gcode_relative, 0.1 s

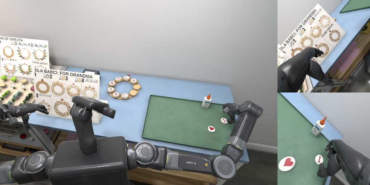R 313 -740 47, 0 1 -100, 99 -12 0, 30, tips 16 15 107, 16 78 107, 6 43 74, -10 40 66, -22 39 60. L 339 307 147, 3 -3 -100, -79 61 -4, 96, tips 15 12 123, 21 -106 124, 4 -106 125, -13 -107 122, -28 -104 102. Base. Camera -246 -168 880, 70 -7 -71, -11 -99 -1

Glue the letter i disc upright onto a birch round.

T1 G91 G1 X0.1 Y-0.4 Z-3.0 A0.0 B0.0 C0.0 S30.5
